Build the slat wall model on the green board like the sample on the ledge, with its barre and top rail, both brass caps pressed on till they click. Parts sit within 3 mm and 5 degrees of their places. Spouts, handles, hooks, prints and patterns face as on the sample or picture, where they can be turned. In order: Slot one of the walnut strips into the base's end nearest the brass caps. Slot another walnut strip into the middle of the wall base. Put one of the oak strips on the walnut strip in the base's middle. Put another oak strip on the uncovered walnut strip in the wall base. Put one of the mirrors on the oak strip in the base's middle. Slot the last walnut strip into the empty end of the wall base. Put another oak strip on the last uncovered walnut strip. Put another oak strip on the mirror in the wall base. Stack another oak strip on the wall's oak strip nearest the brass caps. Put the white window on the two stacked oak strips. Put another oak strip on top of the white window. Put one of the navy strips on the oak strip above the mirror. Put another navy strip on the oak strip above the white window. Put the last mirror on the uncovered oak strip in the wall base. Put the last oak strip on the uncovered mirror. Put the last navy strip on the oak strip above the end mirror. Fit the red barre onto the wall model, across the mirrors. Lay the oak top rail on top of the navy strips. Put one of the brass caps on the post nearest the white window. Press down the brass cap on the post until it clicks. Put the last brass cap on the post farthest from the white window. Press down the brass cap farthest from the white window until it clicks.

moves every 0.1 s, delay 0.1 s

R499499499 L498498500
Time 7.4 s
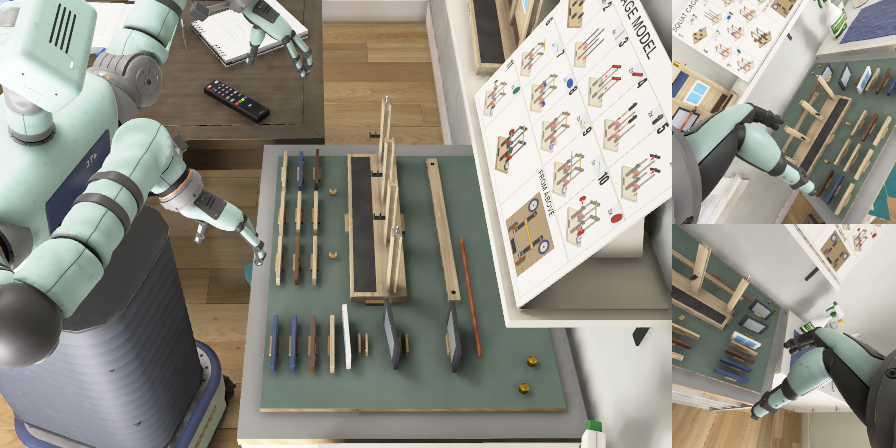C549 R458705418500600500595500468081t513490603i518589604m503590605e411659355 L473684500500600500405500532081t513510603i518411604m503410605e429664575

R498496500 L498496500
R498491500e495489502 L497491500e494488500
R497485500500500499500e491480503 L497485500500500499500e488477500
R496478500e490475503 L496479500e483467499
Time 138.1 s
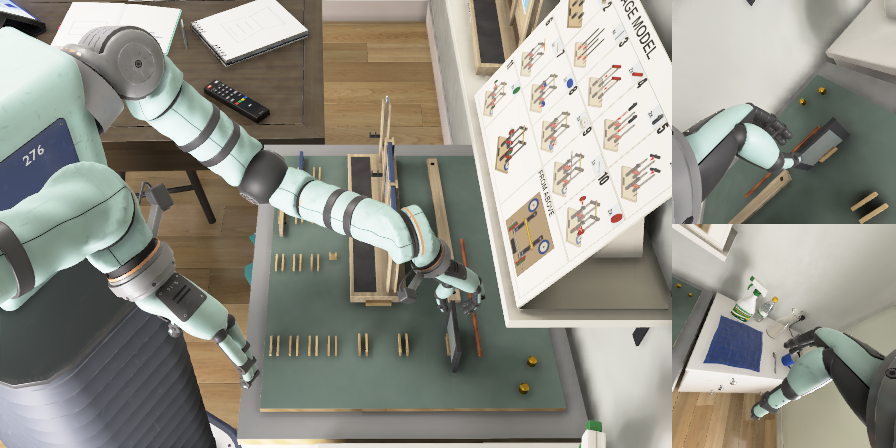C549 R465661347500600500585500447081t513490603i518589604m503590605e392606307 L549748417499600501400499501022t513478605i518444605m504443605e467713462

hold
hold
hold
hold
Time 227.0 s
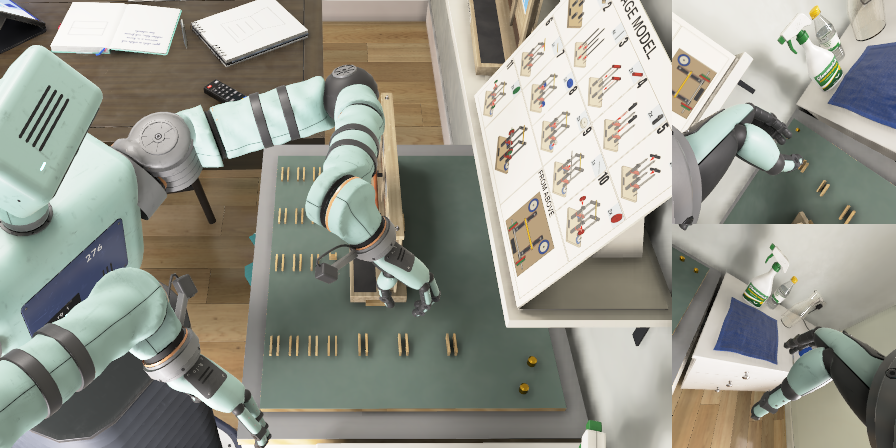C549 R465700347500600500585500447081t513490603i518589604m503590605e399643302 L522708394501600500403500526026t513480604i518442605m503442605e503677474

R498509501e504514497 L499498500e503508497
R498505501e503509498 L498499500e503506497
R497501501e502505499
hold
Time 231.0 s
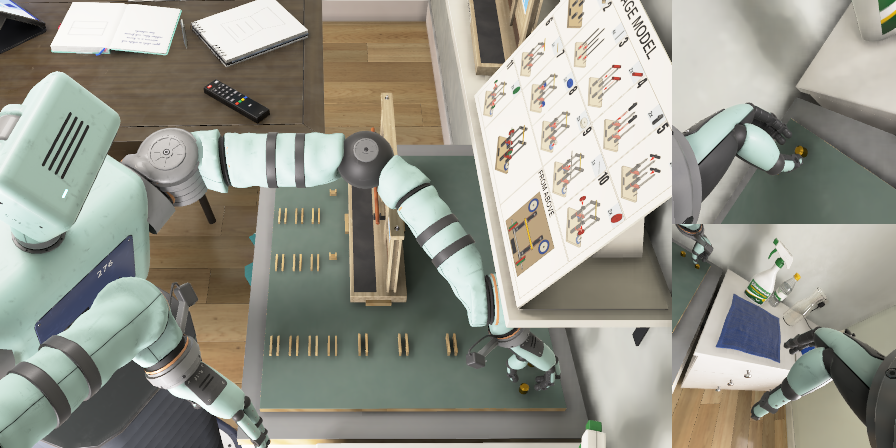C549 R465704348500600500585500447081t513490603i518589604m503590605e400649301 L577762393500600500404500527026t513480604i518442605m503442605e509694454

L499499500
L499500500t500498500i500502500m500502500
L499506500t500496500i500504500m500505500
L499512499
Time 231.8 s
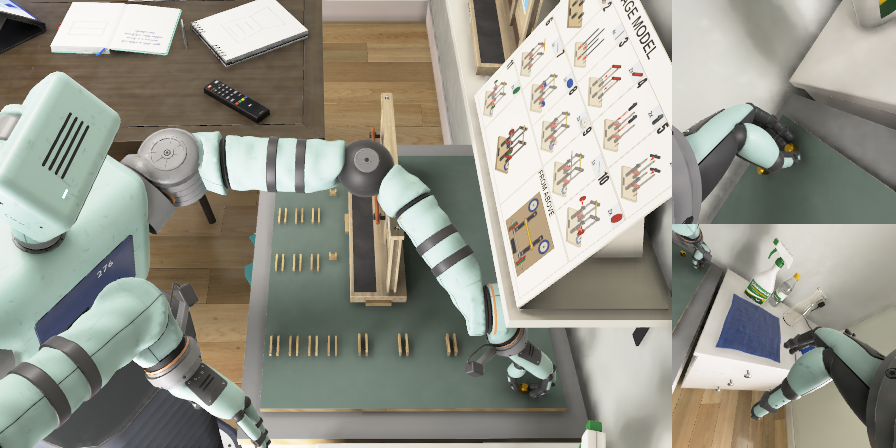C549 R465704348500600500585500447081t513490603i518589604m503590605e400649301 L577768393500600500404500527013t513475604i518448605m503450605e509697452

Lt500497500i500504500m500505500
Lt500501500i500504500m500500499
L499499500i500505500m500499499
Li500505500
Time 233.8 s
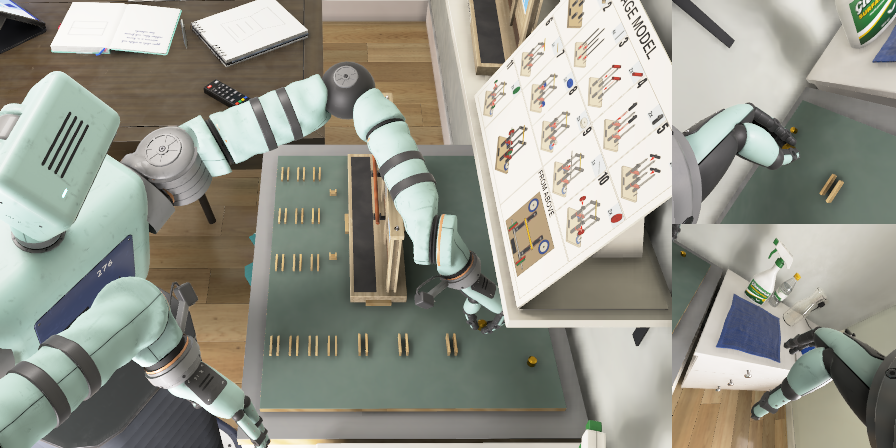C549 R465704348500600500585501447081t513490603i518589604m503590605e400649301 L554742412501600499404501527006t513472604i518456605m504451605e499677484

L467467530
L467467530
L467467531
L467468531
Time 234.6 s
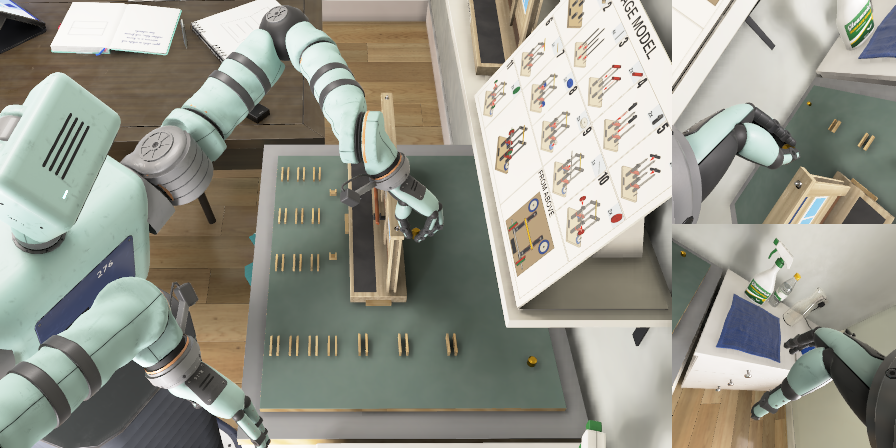C549 R465704348500600500585500447081t513490603i518589604m503590605e400649301 L528717439501600499404501527006t513472604i517457605m503451605e472675513

L484496515
L493499506
hold
hold
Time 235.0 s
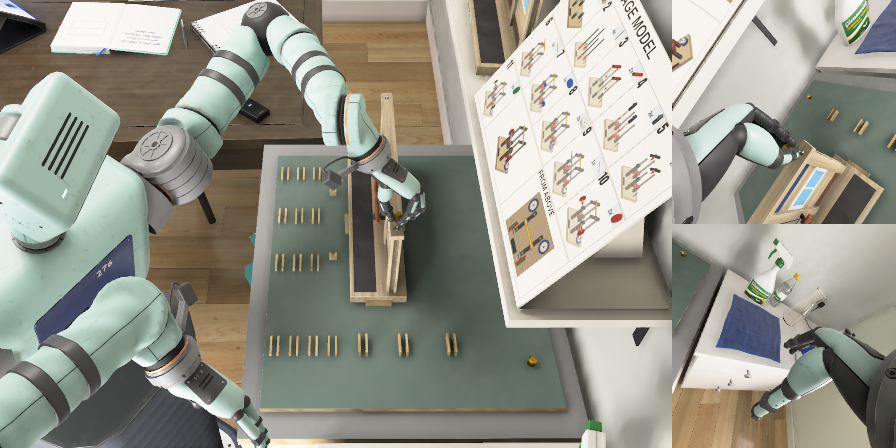C549 R465704348500600500585500447081t513490603i518589604m503590605e400649301 L524717443500600500404500527006t513472604i517457605m503451605e468676516

hold
L498498500
L498498500500499500500
hold
L498500498500500500500
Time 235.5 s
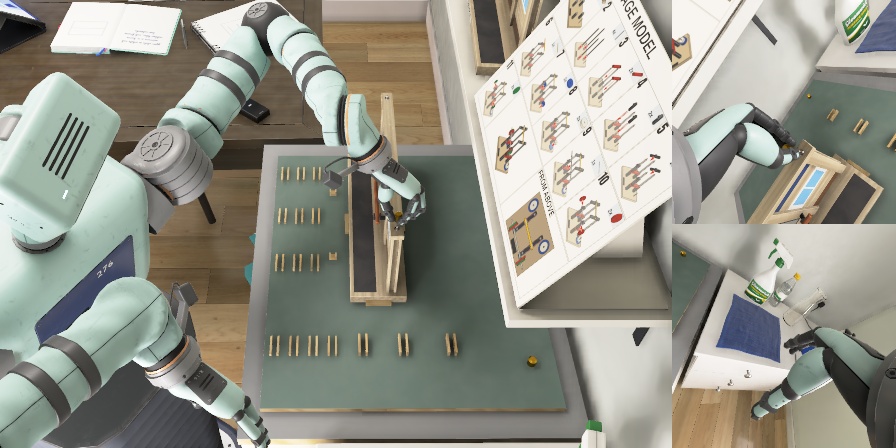C549 R465704348500600500585500447081t513490603i518589604m503590605e400649301 L524717443500600500403500526006t513472604i517457605m503451605e468676516

L498504496
L498505496
L498503498
L498502499
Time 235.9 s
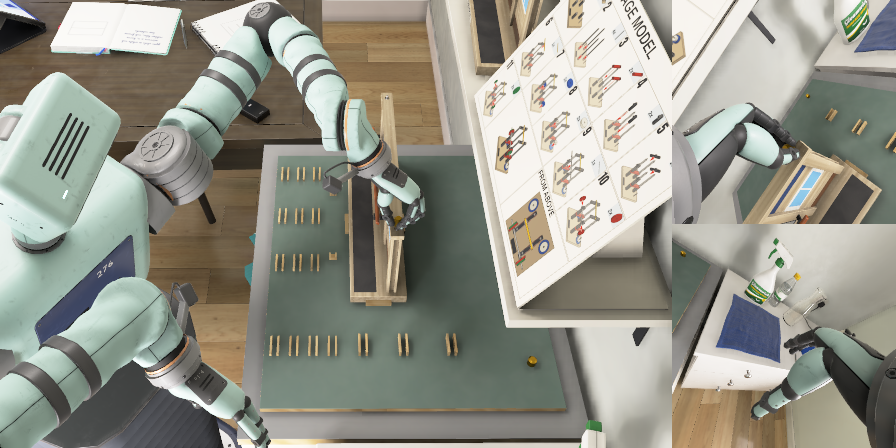C549 R465704348500600500585500447081t513490603i518589604m503590605e400649301 L524719442500600500404500526006t513472604i517457605m503451605e469675516

Lt499493498i500502499m500506498
L499499500
L499499500
L498499500
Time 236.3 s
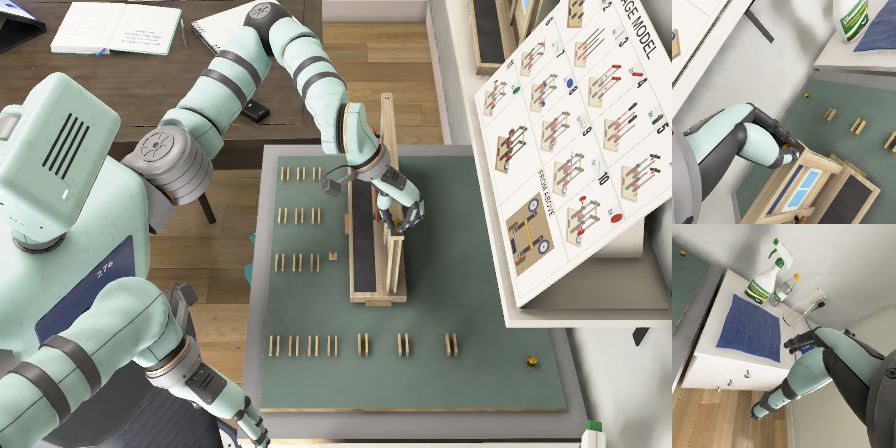C549 R465704348500600500585500447081t513490603i518589604m503590605e400649301 L524720442500600500404500526005t513472604i517457605m503452605e469675516

hold
L498499499
L498500499
L499501500
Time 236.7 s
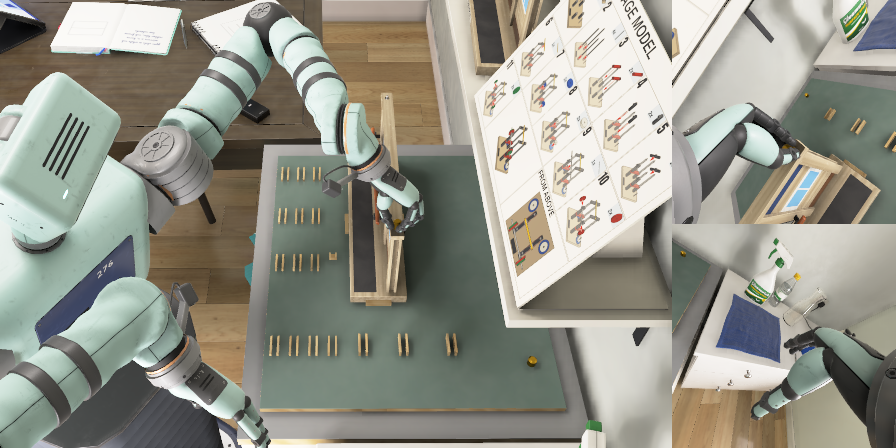C549 R465704348500600500585500447081t513490603i518589604m503590605e400649301 L523720442500600500404500526005t513472604i517457605m503452606e469676516

L499501500
Lt498494498i500501500m501505497
hold
hold
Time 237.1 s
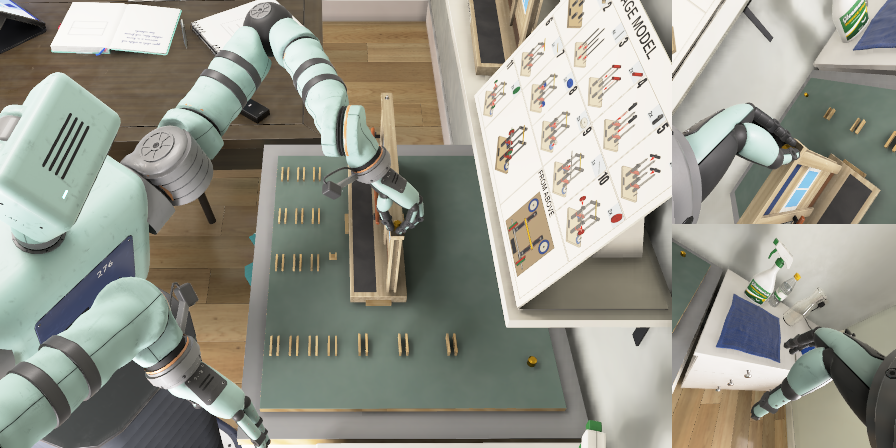C549 R465704348500600500585500447081t513490603i518589604m503590605e400649301 L524721442500600500404500526005t513472604i517457605m503451605e469676516

L499495500t498495499
L498492500i500500499m500505498
L498490499
L498491499t499494498i500499500
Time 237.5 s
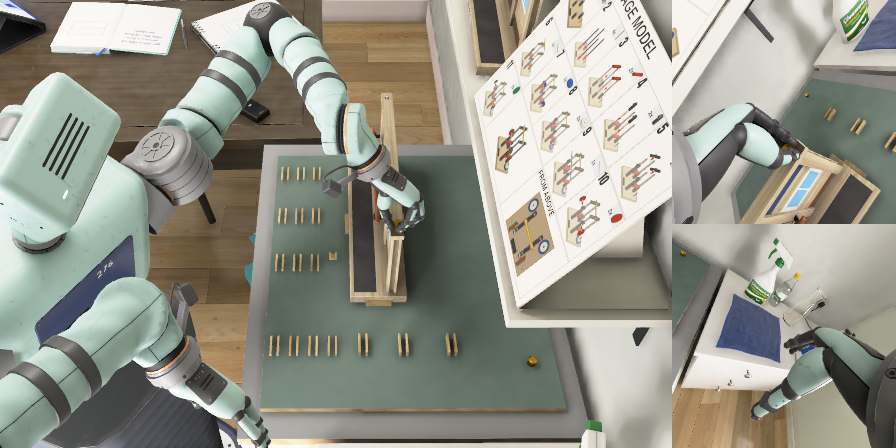C549 R465704348500600500585500447081t513490603i518589604m503590605e400649301 L523719442500600500404500526006t512473605i517457605m503451605e469675516

L499493500
L499496500t499497499m501504499
hold
hold
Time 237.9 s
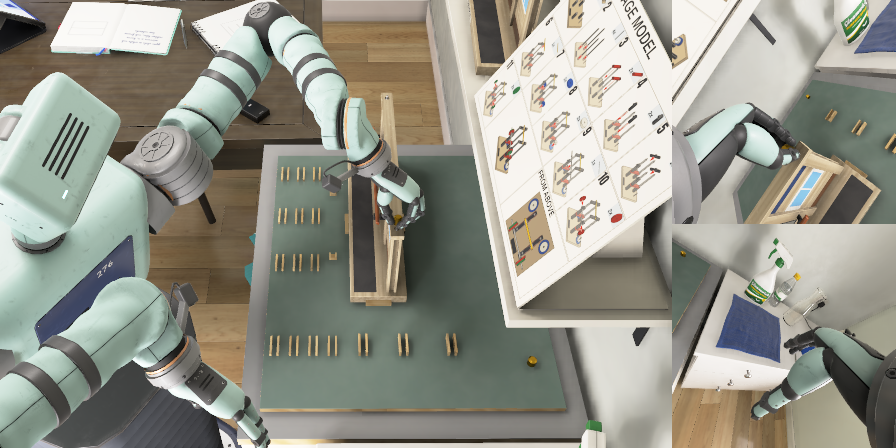C549 R465704348500600500585500447081t513490603i518589604m503590605e400649301 L524718442500600500404500526006t512472604i517456605m503451606e469675516

L499502499
L499505499
L499505499t500495499m500505498
L499503500i500501500
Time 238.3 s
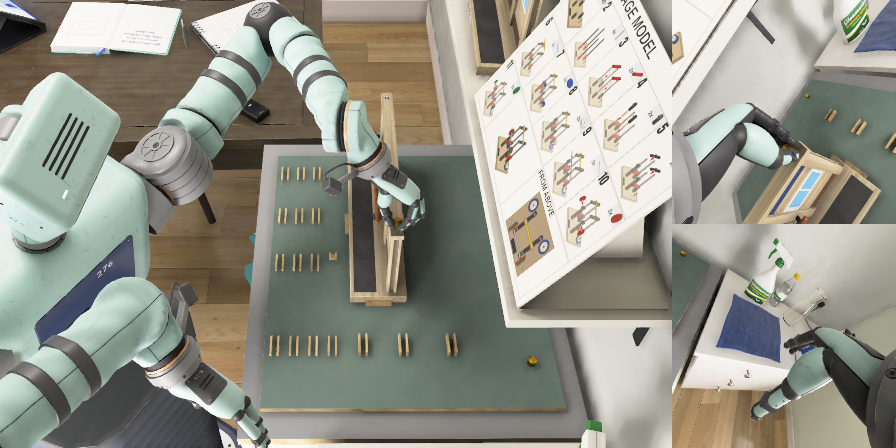C549 R465704348500600500585500447081t513490603i518589604m503590605e400649301 L524719441500600500404500526007t512473605i517456605m503451606e469675516

L499501500
L499500500t499494498
hold
L498499500
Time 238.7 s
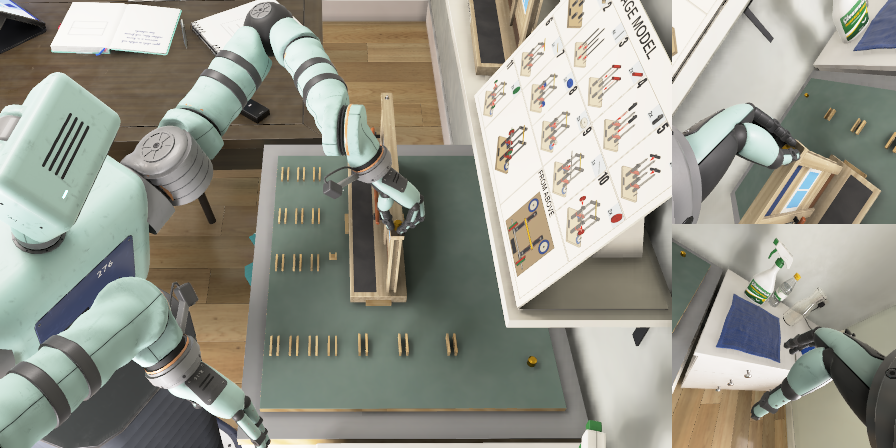C549 R465704348500600500585500447081t513490603i518589604m503590605e400649301 L524721442500600500404500526006t513473605i517457605m503452606e469675516

hold
L498499499
L498500499
L499500500m501505497
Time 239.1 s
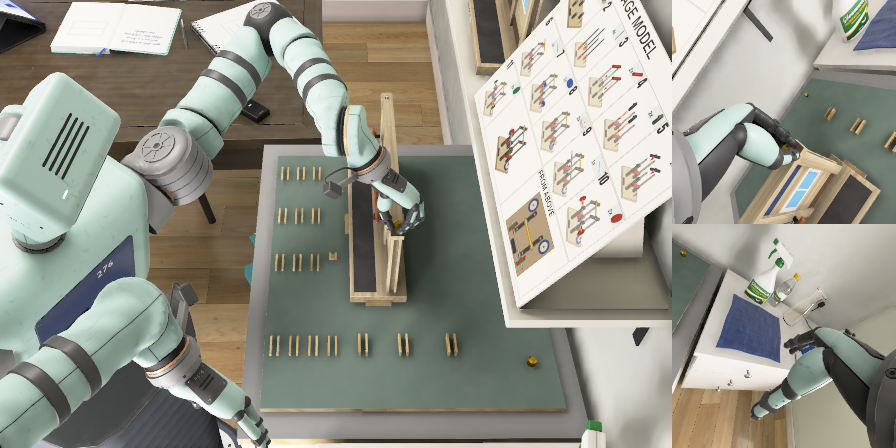C549 R465704348500600500585500447081t513490603i518589604m503590605e400649301 L524721441500600500404500526006t513472604i517457605m503452606e469675516

L499501500
L499502500t499493498
Lm500505498
Lt499492498
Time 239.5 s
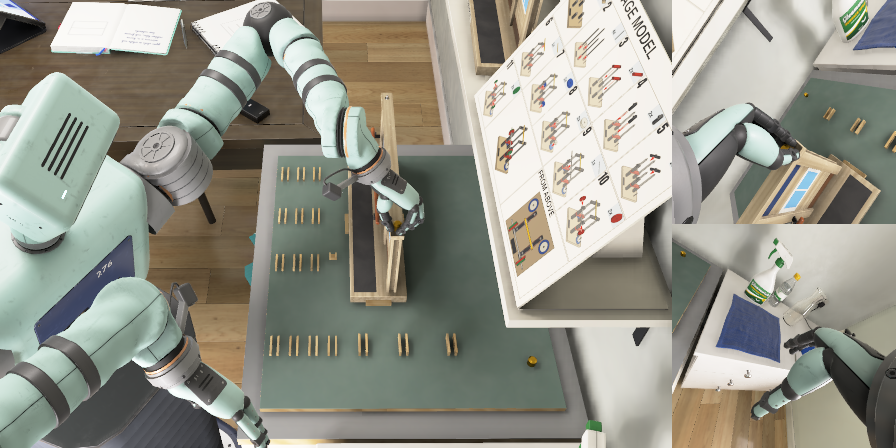C549 R465704348500600500585500447081t513490603i518589604m503590605e400649301 L524721441500600500404500526005t513472604i517457605m504452605e469675516

hold
hold
L499497500
L499493500
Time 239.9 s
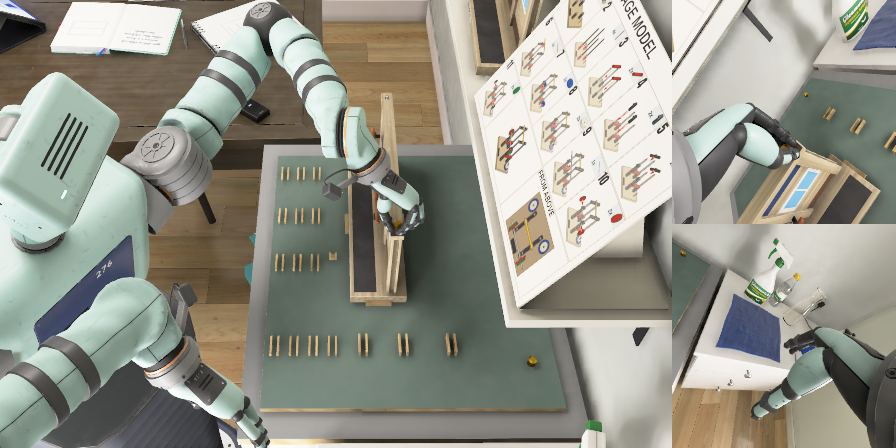C549 R465704348500600500585500447081t513490603i518589604m503590605e400649301 L524721441500600500404500526005t513471604i517457605m503451605e469675516

L499491500
L498490500t500494498i500503498
hold
hold
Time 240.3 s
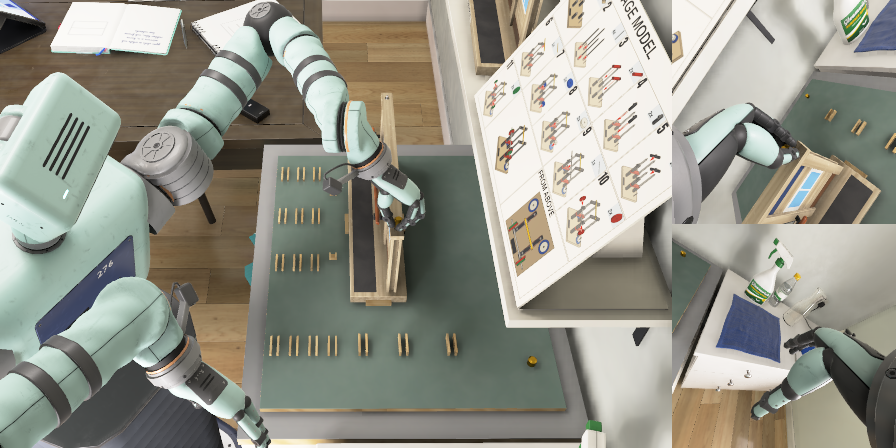C549 R465704348500600500585500447081t513490603i518589604m503590605e400649301 L524718442500600500404500526004t513471604i517459604m503451605e469675516

Lt499494498i500500501m500506497
hold
hold
L500501499
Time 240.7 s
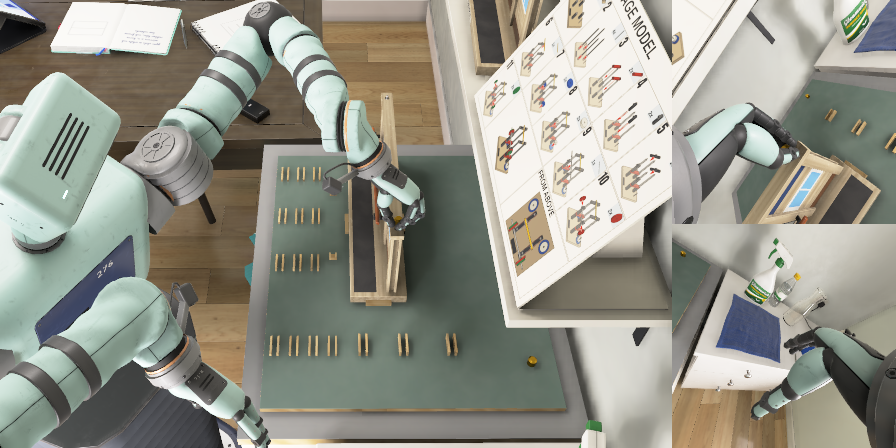C549 R465704348500600500585500447081t513490603i518589604m503590605e400649301 L524719442500600500404500526004t514471604i518459605m503452605e469675516

L501504499
L500504499
L499502499
L499502500t498495499i500502499
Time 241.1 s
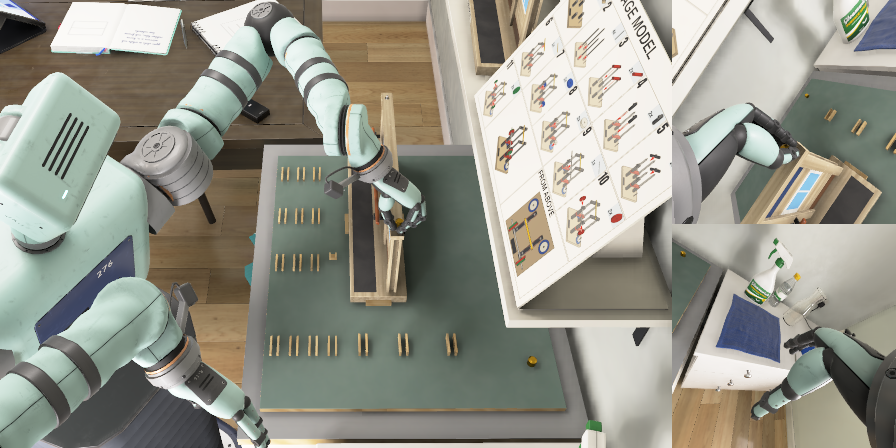C549 R465704348500600500585500447081t513490603i518589604m503590605e400649301 L524720441500600500404500526003t514471604i518459605m503452605e469675515

hold
hold
L498500501
L498501501
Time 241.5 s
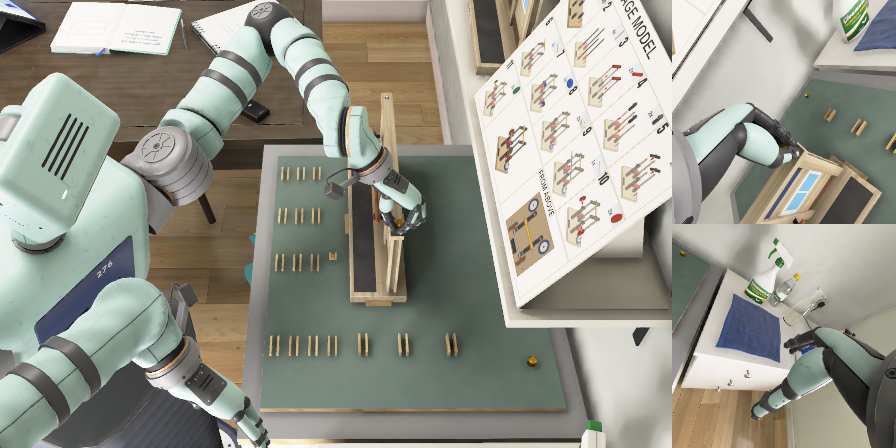C549 R465704348500600500585500447081t513490603i518589604m503590605e400649301 L524721441500600500404500526002t514471604i518460604m503452604e469675515

L498501500
L499500500
L499500500t497493498i500501499m501505498
L499502500
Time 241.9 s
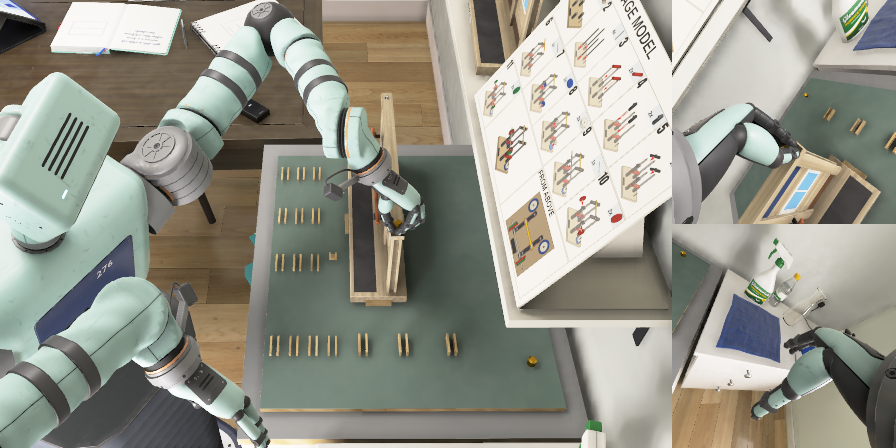C549 R465704348500600500585500447081t513490603i518589604m503590605e400649301 L524721441500600500404500526002t514471604i518460604m503453604e469675515

hold
hold
L500503501
hold
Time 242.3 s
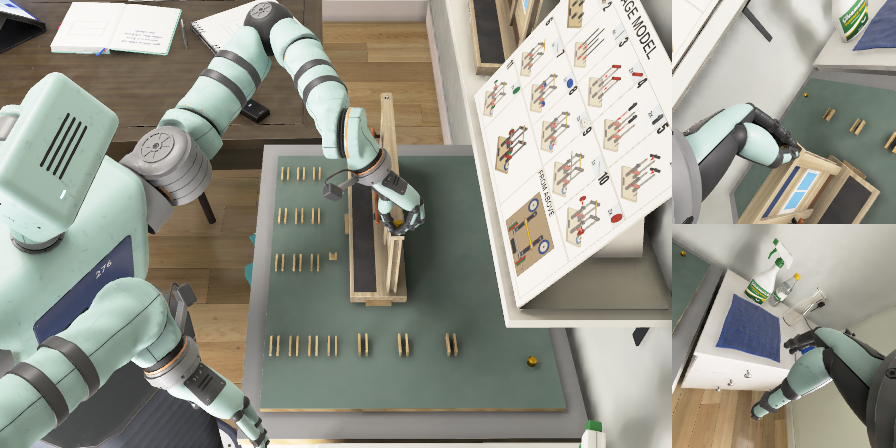C549 R465704348500600500585500447081t513490603i518589604m503590605e400649301 L524721441500600500404500526002t513470604i518460603m503452605e469675515

hold
Lt499497499m500503499
Lt500501500i500501500m500501500
Li500499500m500499500
Lt500502500i500498500m500498500
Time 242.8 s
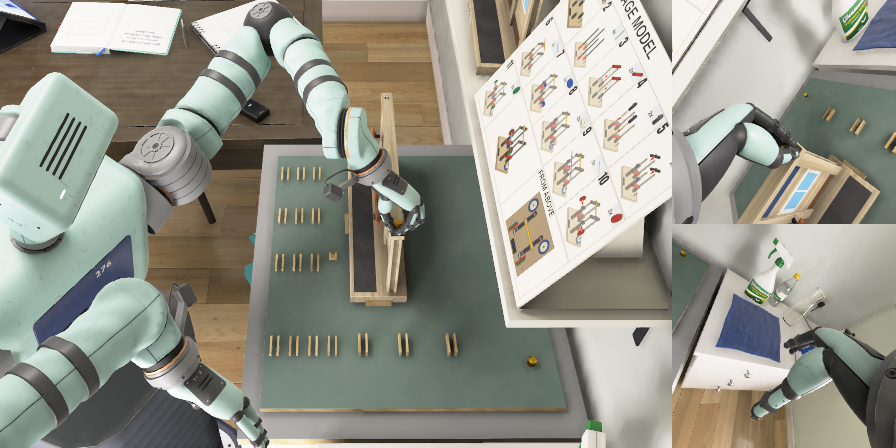C549 R465704348500600500585500447081t513490603i518589604m503590605e400649301 L524722441500600500404500526002t513471604i518460603m503452605e469675515

L499502500t500503500i500497500m500497500
L499499501t500504500i500496500m500496500
L498489504t499508501i500489501m500492501
L497479506t499508501i500489502m500492501
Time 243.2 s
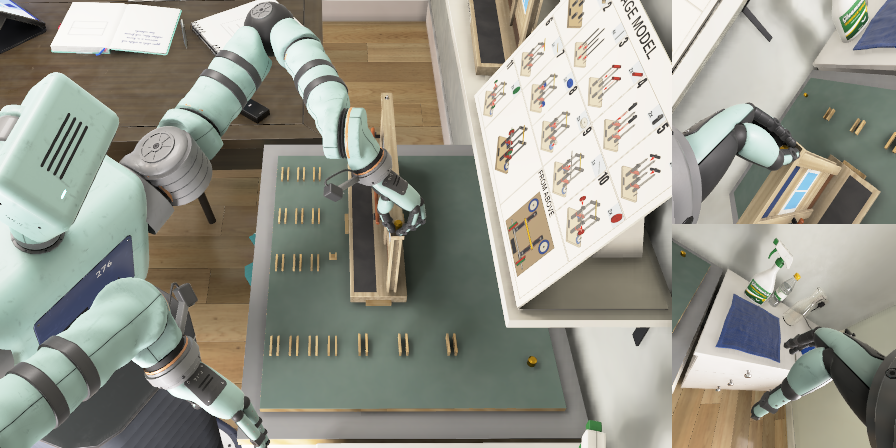C549 R465704348500600500585501447081t513490603i518589604m503590605e400649301 L524721441499600500404499526008t514474604i518457603m503449604e469675516

L496483504t499506501i500490502m500496501
L497492501t499500500
Lt500498500i500497500m500501500
hold
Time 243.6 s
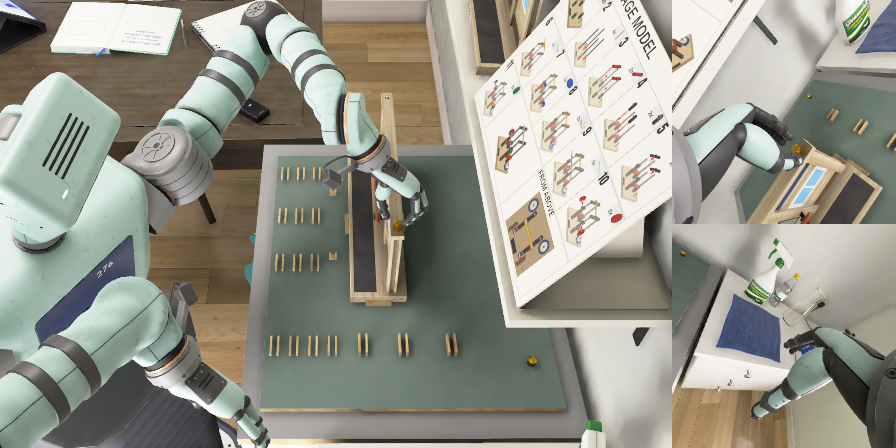C549 R465704348500600500585500447081t513490603i518589604m503590605e400649301 L523716443500600500404500526022t512479605i518446605m503444605e467675516

Li500499500
Lt500499500
Lt500494500i500504500m500505500
L498499500
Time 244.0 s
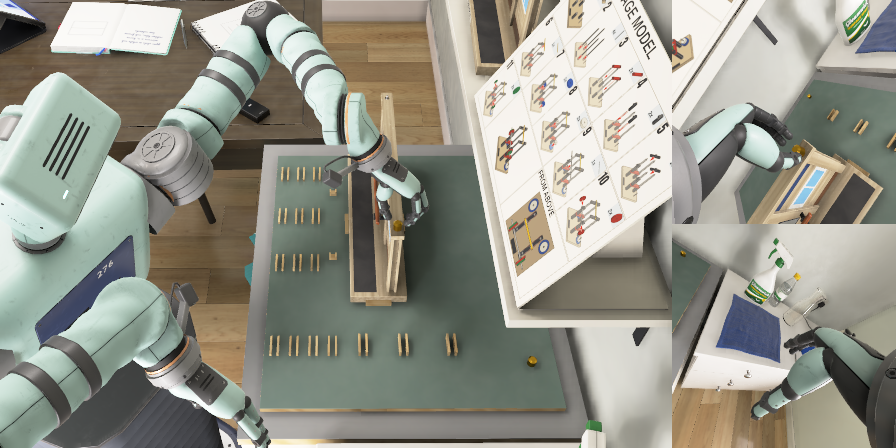C549 R465704348500600500585500447081t513490603i518589604m503590605e400649301 L524716443500600500404500526020t513477605i518445605m503444605e467675516

Lt500494500i500505500m500505500
L499500499t500495500i500505500m500505500
Lt500495500i500505500m500505500
Lt500495500i500505500m500505500
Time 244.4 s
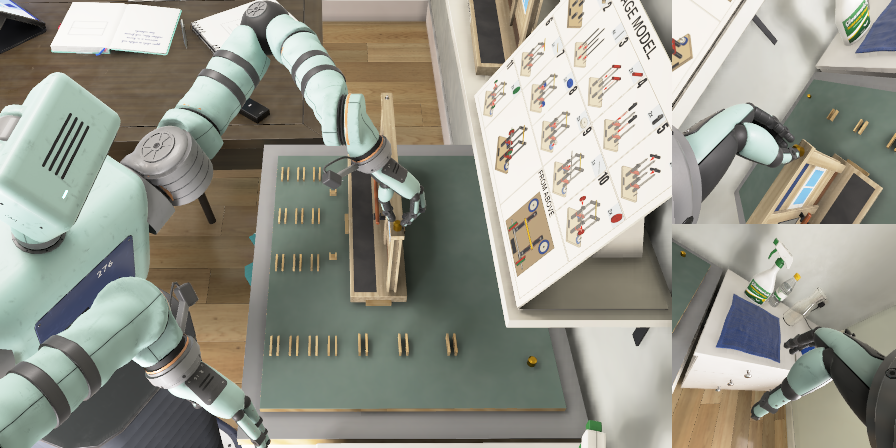C549 R465704348500600500585500447081t513490603i518589604m503590605e400649301 L524717443500600500404500526006t513470605i518451605m503452605e468675516

L498499500t500495500i500505500m500505500
L498500500t500495500i500505500m500505500
L498501500t500495498i500503499m500502499
L499502500t502483493i499511495m501506497
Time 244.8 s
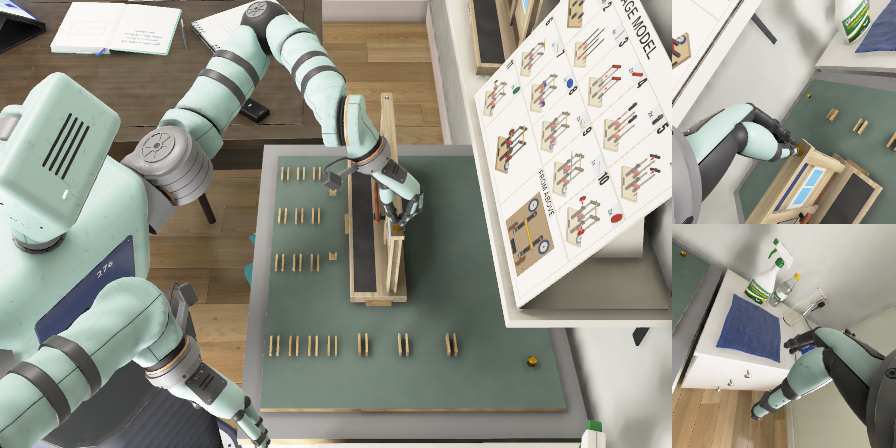C549 R465704348500600500585500447081t513490603i518589604m503590605e400649301 L524717443500600500404500526000t513465605i518456606m503457605e467675516

L499503499t504471484i498520490m501510494
L499504499t504468482i498521489m501511494
L500507500t504474486i498517491m500508496
L501509501t504480490i498514493m500504498
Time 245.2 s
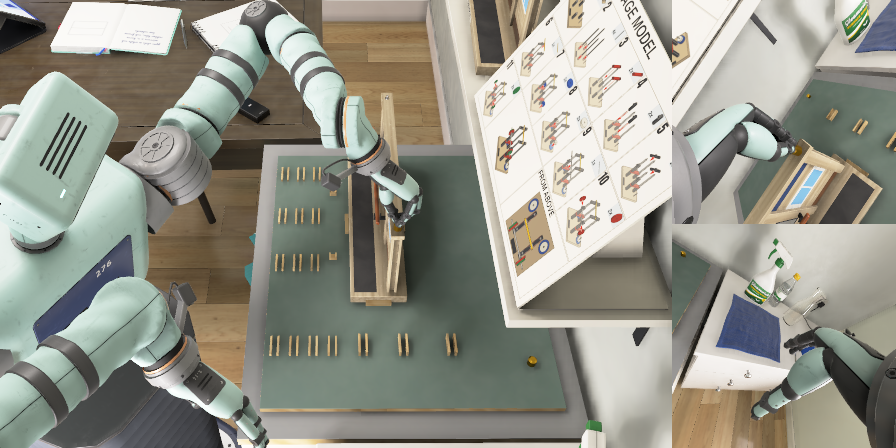C549 R464704348500600500585500447081t513490603i518589604m503590605e400649301 L523718443500600500404500526000t511461603i518458605m503461603e468675516

L501511501t503485494i499510496m501502500
L502513501t503491497i499506498m501500501
L503512501t502498500i498502500m501499501
hold
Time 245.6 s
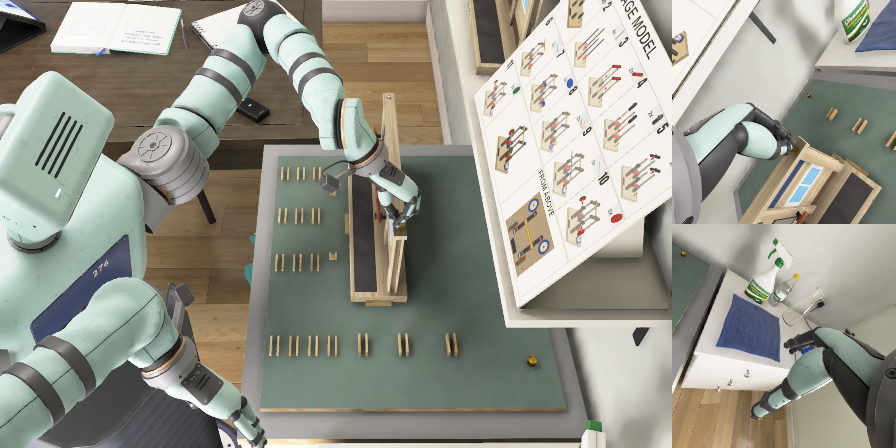C549 R464704348500600500585500447081t513490603i518589604m503590605e400649300 L523718443501600500404501526000t511459603i519460605m503461604e468675516

L503513501
Lt501501500i499499500
hold
Lt502499500i499499500
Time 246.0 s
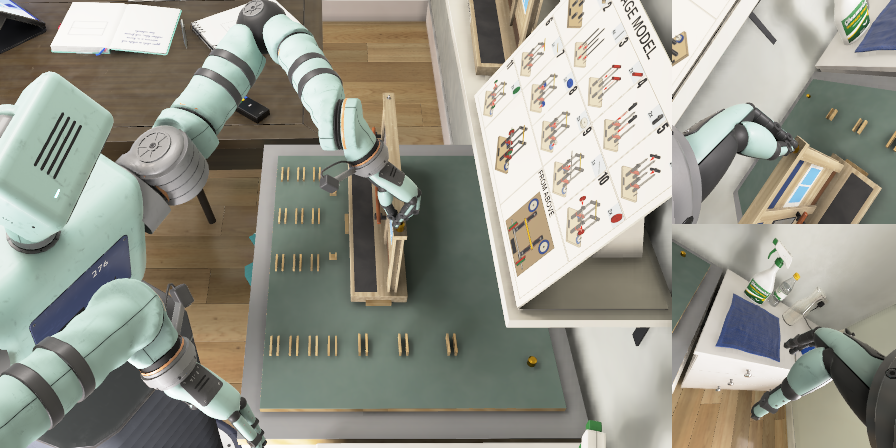C549 R464704347500600500585500447081t513490603i518589604m503590605e400649300 L523718443501600500404501526000t511461604i518461604m503461603e468675516

Lt503491498i499503499m500500502
Lt502493499i499501500m500499502
L503507501t502495499i500499500m500497502
L502500501t502503500i500492502m500491503
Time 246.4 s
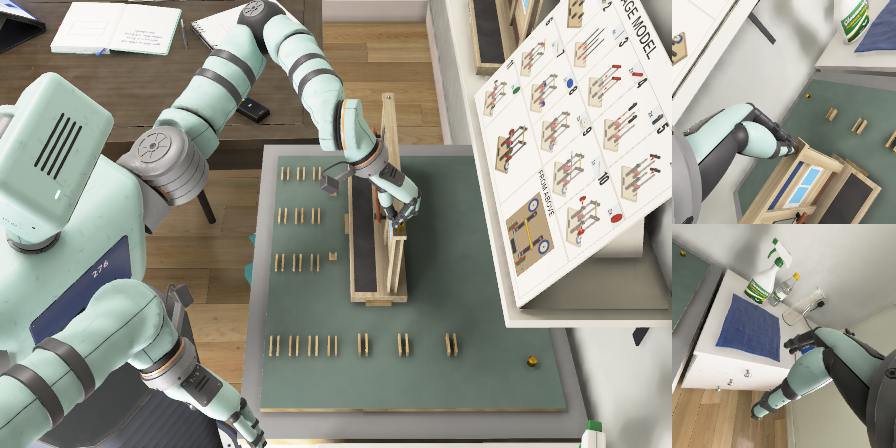C549 R464704347500600500585500447081t513490603i518589604m503590605e400650300 L523718442500600500404500526000t511462604i518461604m503462603e468675516

L502495501t502513500i501486502m500488502e501503501
L500493500t502516500i500484501m500486502
L498494500i501485500m500489501
Li500492499m500491501
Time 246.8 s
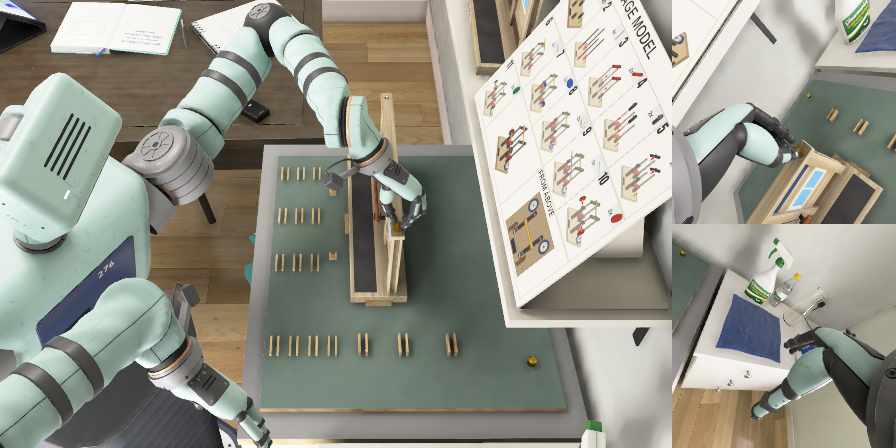C549 R465704348499600500585501447081t513490603i518589604m503590605e400649301 L524717443500600500404500526014t513475604i518447606m503449605e468676516

L497500500
L498504500
L499506500
L499507499
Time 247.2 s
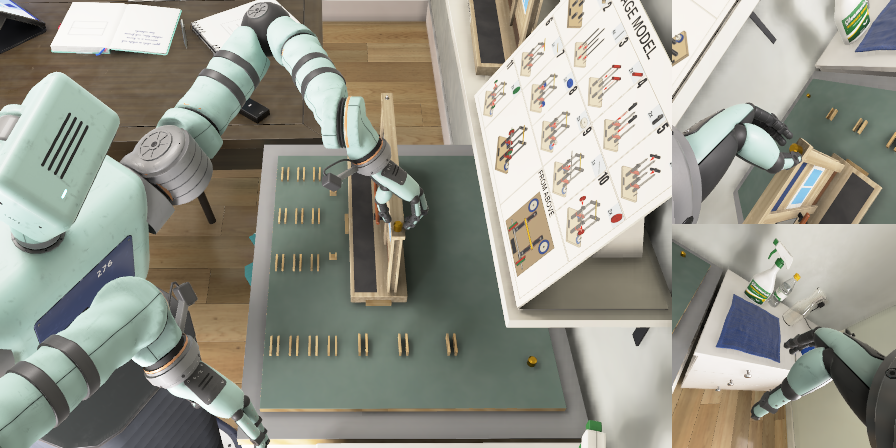C549 R465704348500600500585500447081t513490603i518589604m503590605e400649301 L524719443500600500404500526021t513477604i518444605m503444605e468676516

L499506499
L499503500
hold
hold
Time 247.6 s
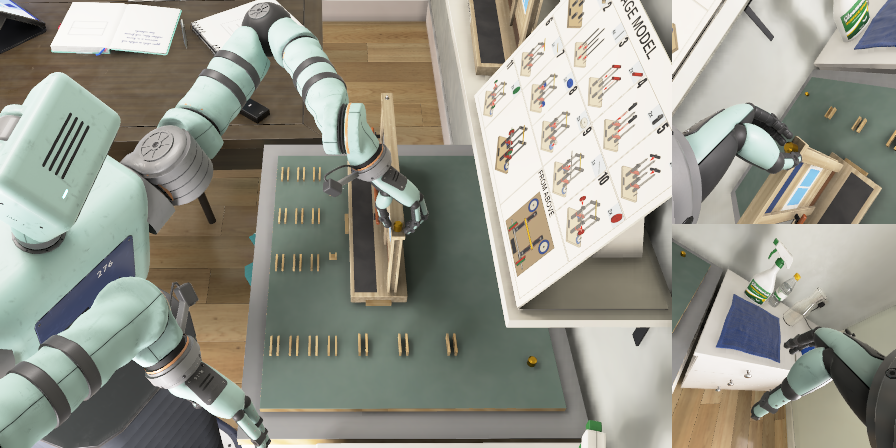C549 R465704348500600500585500447081t513490603i518589604m503590605e400649301 L524721443500600500404500526022t513478604i518444605m503444605e468676516

Lt500497500i500502500m500503500
Lt500495500i500504500m500505500
Li500504500m500505500
Lt500496500i500505500m500505500
Lt500501500i500505500m500505500
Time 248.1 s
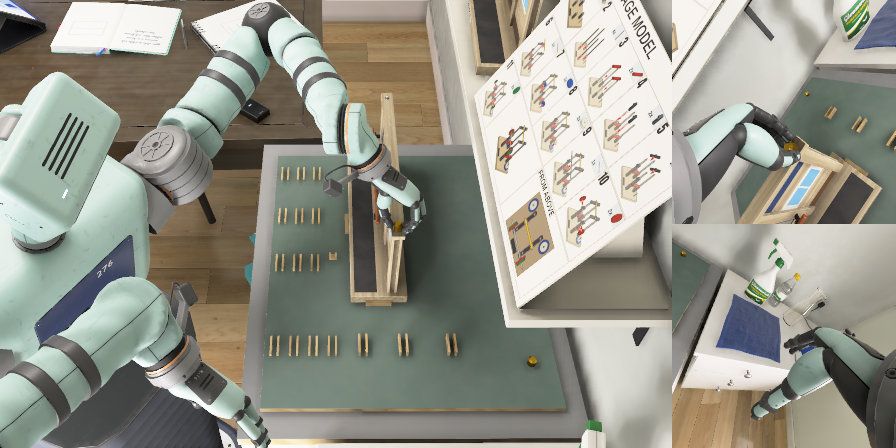C549 R465704348500600500585500447081t513490603i518589604m503590605e400649301 L524721443500600500404500526013t513474604i518448605m503449605e468676516

Li500505500m500506500
Li500505500m500501500
Lt500498500i499500500m500501499
hold
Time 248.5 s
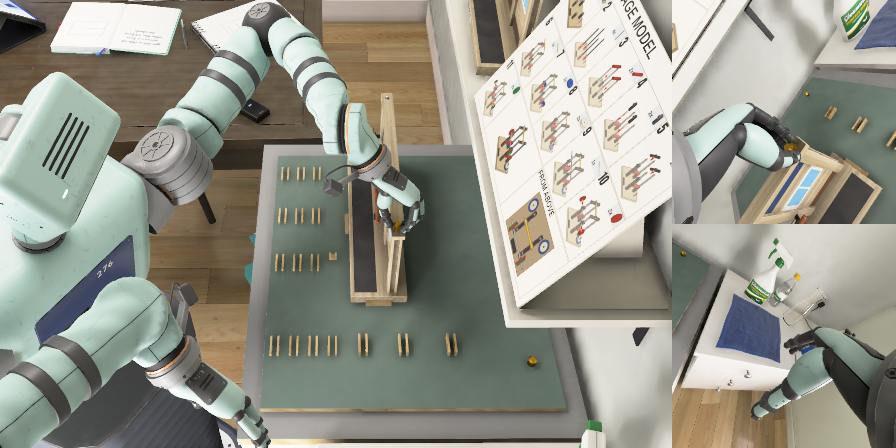C549 R465704348500600500585500447081t513490603i518589604m503590605e400649301 L524721443500600500404500526011t513475604i518452606m503451606e468676516

hold
L498497500
L498495500
L499494500i500501499
L498493499
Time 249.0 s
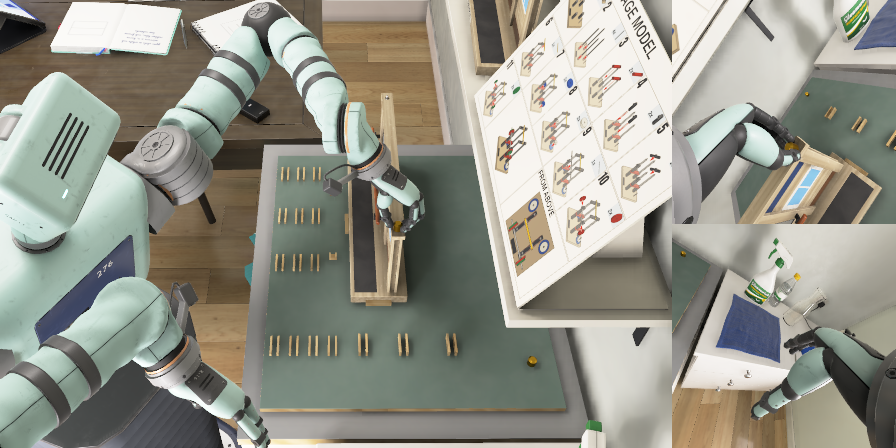C549 R465704348500600500585500447081t513490603i518589604m503590605e400649301 L524720443500600500404500526011t513474605i517450606m503451606e468676516

L498492499m500501500
L498490500
L498489500m500501500
L499492500
